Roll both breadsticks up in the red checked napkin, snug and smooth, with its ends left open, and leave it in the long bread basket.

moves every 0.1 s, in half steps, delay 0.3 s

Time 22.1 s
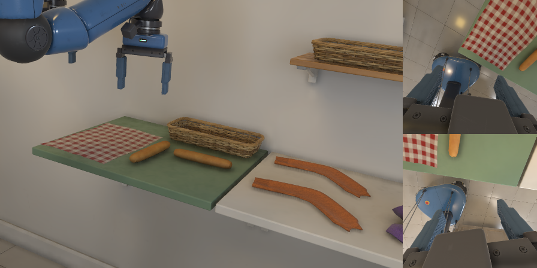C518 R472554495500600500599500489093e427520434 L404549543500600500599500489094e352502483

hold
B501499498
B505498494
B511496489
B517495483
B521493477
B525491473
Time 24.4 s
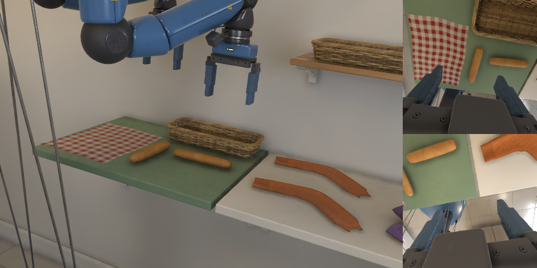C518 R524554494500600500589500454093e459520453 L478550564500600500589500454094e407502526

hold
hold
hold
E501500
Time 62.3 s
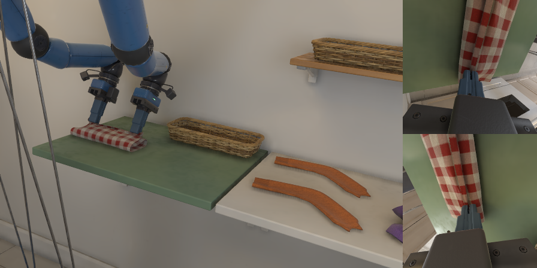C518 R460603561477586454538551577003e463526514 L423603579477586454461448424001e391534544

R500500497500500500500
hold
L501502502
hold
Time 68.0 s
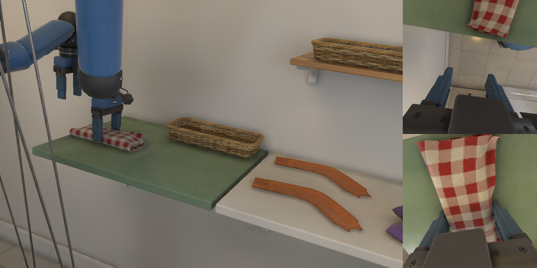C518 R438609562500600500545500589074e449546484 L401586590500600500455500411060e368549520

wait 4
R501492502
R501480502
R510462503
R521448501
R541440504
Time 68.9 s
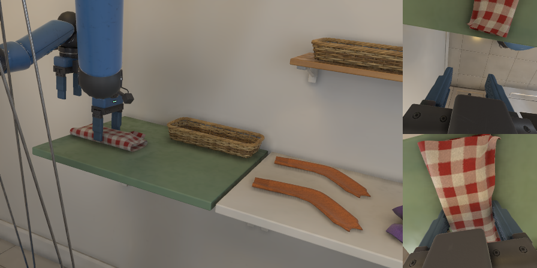C518 R438608563500600500545500589074e449546484 L401586590500600500455500411060e368549520

R560440507
R579454510
R590470512
R598484513
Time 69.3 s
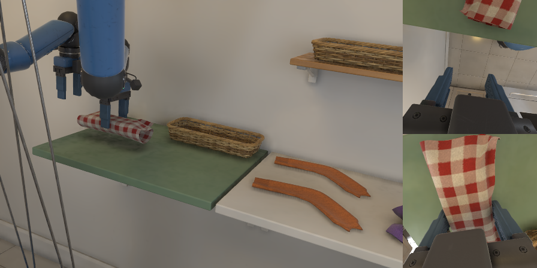C518 R447595564500600500545500589074e452545485 L401586590500600500455500411060e368549520

R604494514
R608498513
R608498513
R607500514502498499500
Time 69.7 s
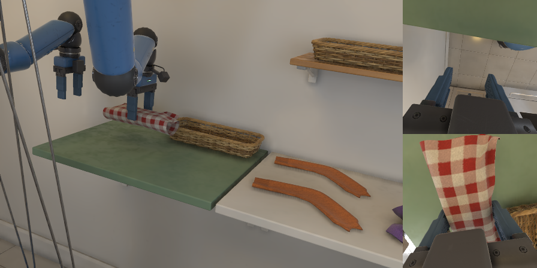C518 R468591567500600500545500589074e459544488 L401586590500600500455500411060e368549520

R607498514
R605498513
R605498513
R603500512
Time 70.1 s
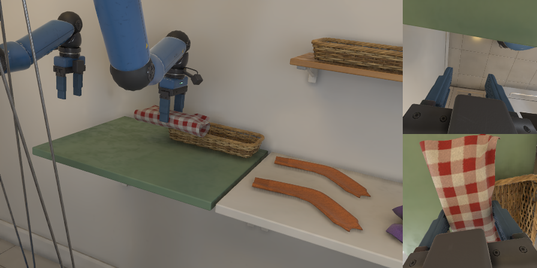C518 R492591570500600500544500590074e468540494 L401586590500600500455500411060e368549520

R594500511
R573502510500498500500
R550502507
R524502502
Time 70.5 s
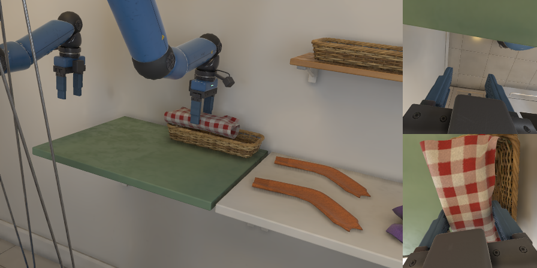C518 R515591572500600500544500590074e479533501 L401586590500600500455500411060e368549520

hold
hold
hold
hold
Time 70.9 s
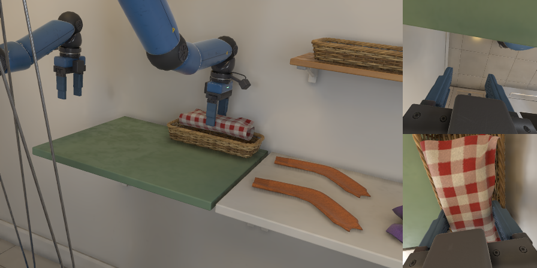C518 R522592573499600500543500590074e483529503 L401586590500600500455500411060e368549520

hold
R499508498
R498520497
R498532497
R499540498
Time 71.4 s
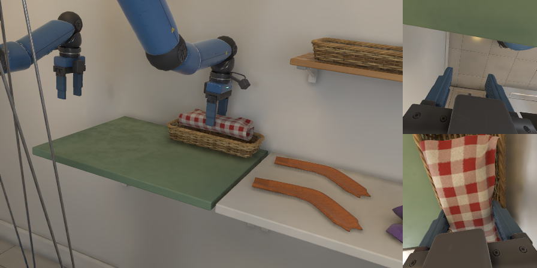C518 R521592573500600500543500590074e483530503 L401586590500600500455500411060e368549520

R501540502
R502536503
R502530506
R502524506500500500505
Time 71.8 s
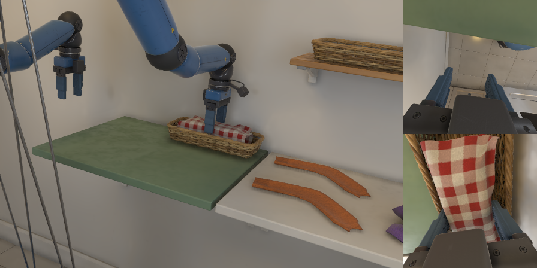C518 R521600573500600500543500590074e484529504 L401586590500600500455500411060e368549520

R501516502
R500508500
hold
hold
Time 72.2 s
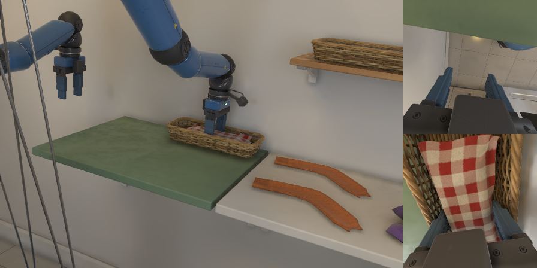C518 R522606574500600500543500590074e485526506 L401586590500600500455500411060e368549520

hold
R500490500
R500476500
R500458500
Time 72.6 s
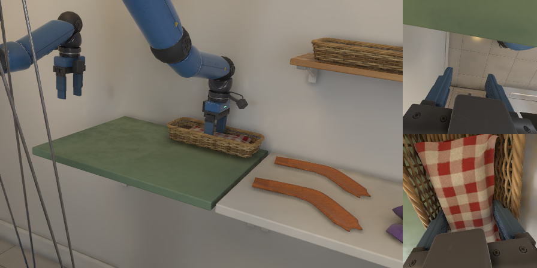C518 R522607574500600500543500590079e485526507 L401586590500600500455500411060e368549520

R499444496
R493434485
R487430473500500500514
R479428456
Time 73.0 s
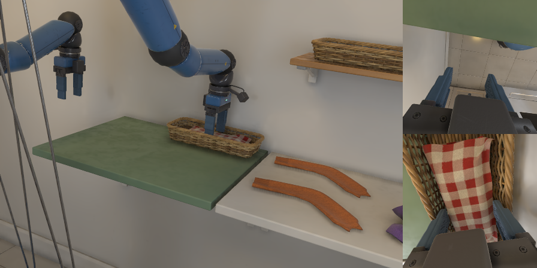C518 R522599574500600500543500590079e484528504 L401586590500600500455500411060e368549520

R474428447
R475442451
R482460463
R491480482
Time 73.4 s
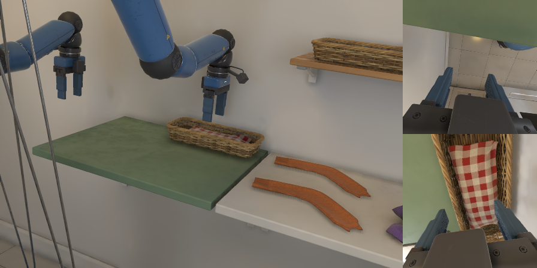C518 R517583565500600501543499590093e479536495 L401586590500600500455500411060e368549520

R499494496
hold
R500500500
hold
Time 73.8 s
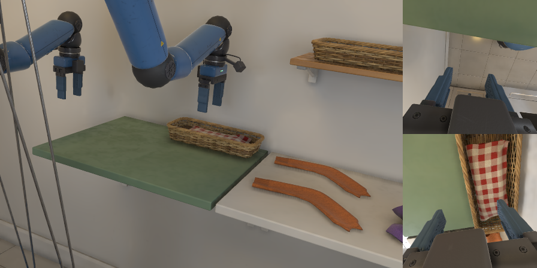C518 R515577560500600500543500590093e478538492 L401586590500600500455500411060e368549520

hold
hold
hold
hold
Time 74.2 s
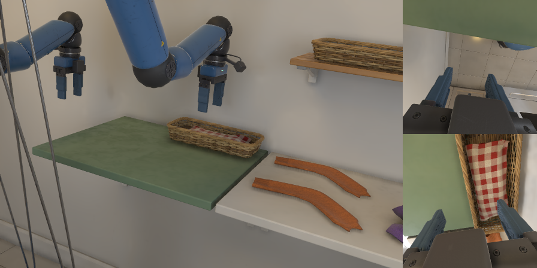C518 R515577560500600500543500590093e478538492 L401586590500600500455500411060e368549520

hold
hold
hold
hold
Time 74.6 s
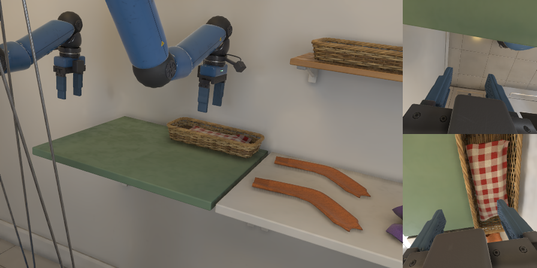C518 R515577560500600500543500590093e478538492 L401586590500600500455500411060e368549520

hold
hold
hold
hold
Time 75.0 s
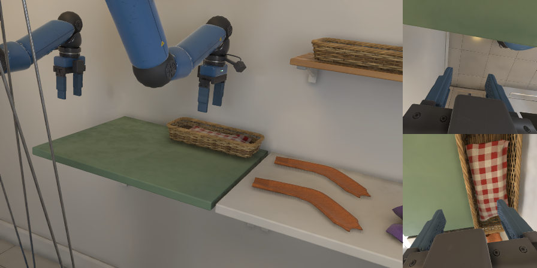C518 R515577560500600500543500590093e478538492 L401586590500600500455500411060e368549520

done
